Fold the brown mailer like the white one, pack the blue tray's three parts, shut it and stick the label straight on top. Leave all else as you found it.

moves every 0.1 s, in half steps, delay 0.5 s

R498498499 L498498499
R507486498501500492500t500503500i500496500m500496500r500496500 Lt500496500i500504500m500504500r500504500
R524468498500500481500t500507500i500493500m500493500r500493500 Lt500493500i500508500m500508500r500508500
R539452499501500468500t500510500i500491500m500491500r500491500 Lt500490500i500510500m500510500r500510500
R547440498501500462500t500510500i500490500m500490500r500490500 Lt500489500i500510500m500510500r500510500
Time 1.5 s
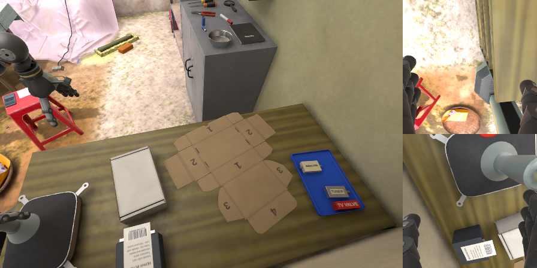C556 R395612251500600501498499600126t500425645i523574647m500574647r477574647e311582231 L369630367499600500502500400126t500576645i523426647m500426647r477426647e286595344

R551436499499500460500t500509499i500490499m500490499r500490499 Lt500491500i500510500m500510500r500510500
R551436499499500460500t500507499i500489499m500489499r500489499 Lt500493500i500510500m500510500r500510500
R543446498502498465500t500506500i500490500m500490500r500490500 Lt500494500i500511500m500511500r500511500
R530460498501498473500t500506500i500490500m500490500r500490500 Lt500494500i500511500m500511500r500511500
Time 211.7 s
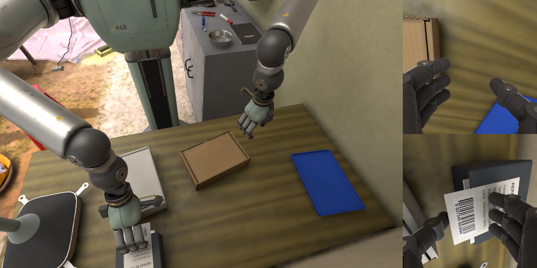C556 R456648263511590457521456413048t500467645i523532647m500532647r477532647e387552326 L551634348512599503588488546050t500535645i523467647m500467647r477467647e576535404

R495496507490500499500t500505500i500494500m500494500r500495500
R497496508491500497500t500505500i500494500m500494500r500495500
R497496508491500497500t500505500i500494500m500494500r500495500
R497496508488500498500t500505500i500494500m500494500r500495500
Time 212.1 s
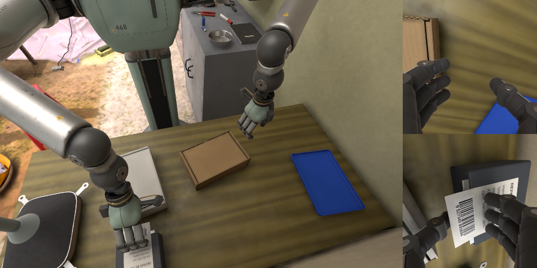C556 R456648263511589456521454413037t500471645i523526647m500526647r477527647e387552326 L551634348512599503588488546050t500535645i523467647m500467647r477467647e576535404

R495496507488500498500t500505500i500494500m500494500r500495500
R495496509491500497500t500505500i500494500m500494500r500495500
R497498509489500496500t500505500i500494500m500494500r500494500e485514501
R497498509488500498500t500505500i500494500m500494500r500494500e487518500
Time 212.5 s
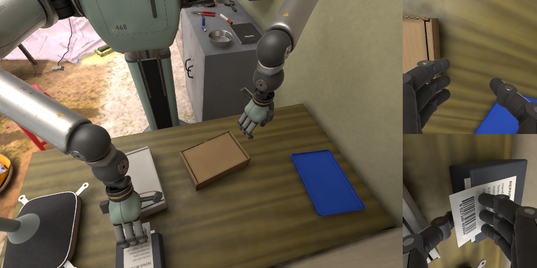C556 R456647264512586450520449417024t500477645i523519647m500519647r477521647e384552326 L551634348512599503588488546050t500535645i523467647m500467647r477467647e576535404

R495498507490500499500t500505500i500494500m500494500r500494500e490514503
R498498506494500498500t500505500r500494500
R499498504496500499500t500505500i500498499m500498499r500494500
Rt500504498i500495498m500495498r500498499
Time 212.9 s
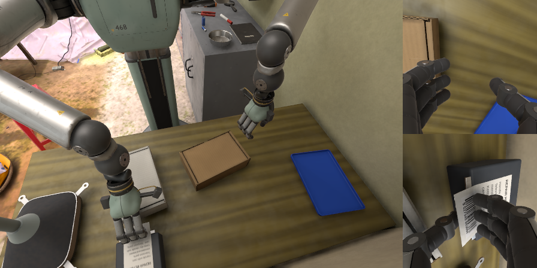C556 R455647265514581443519442421012t500482645i523512647m500512647r477515647e381552326 L551634348512599503588488546050t500535645i523467647m500467647r477467647e576535404

Rt500509495i500492496m500492496r500497497
Rt500513493i500489495m500489495r500494496
Rt500513493
hold
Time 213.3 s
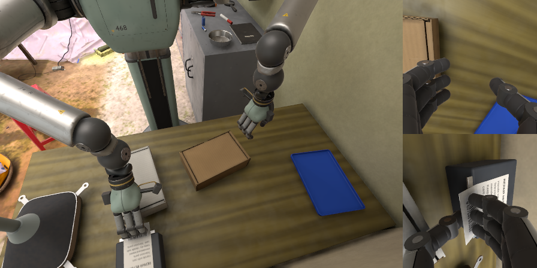C556 R455646266515577438518436425004t500486645i523507648m500508648r477508647e378555326 L551634348512599503588488546050t500535645i523467647m500467647r477467647e576535404

Rt500512495
R497500508
R495496507498498499500t500511495
R494490511492498499500r500494498
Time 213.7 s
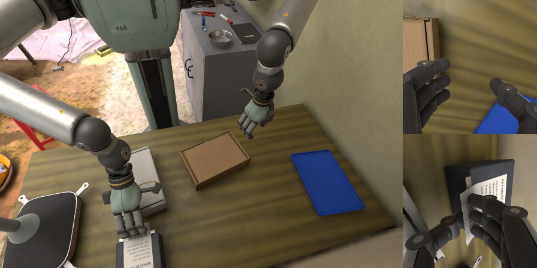C556 R455646266515576437518435426000t500489644i523506647m500507647r477507646e378555326 L551634348512599503588488546050t500535645i523467647m500467647r477467647e576535404

R492484516486500497500e480512502
R491478525480500495500m500489495e470520502
R490472528475500493500e467516503
R490464535468500493500t500505498i500497499m500488495e464522506
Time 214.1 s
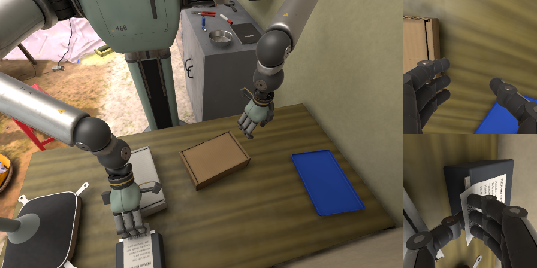C556 R455646266515576436517435426000t500490644i523506647m500506647r477506646e378555326 L551634348512599503588488546050t500535645i523467647m500467647r477467647e576535404

R487458542467500492500m500488494r500499499e463520510
R487452550467500492500t500506498i500499500m500487494r500498499e463514508
R488444553468500493500e474500508
R491434556478496496500 L499498502
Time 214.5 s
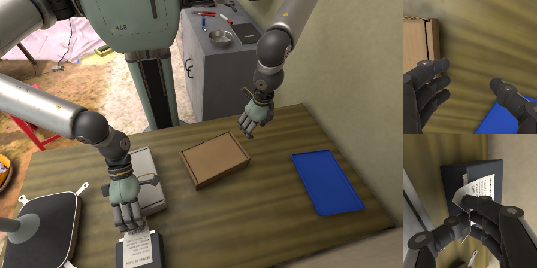C556 R454642270518567428516426435000t500494642i523498644m500506647r477502645e373557326 L551634348512599503588488546050t500535645i523467647m500467647r477467647e576535405

R502426560489488500500m500486494
R528434559510472508500
R550446556528454516500e476502508
R566458555540440520500e489464502
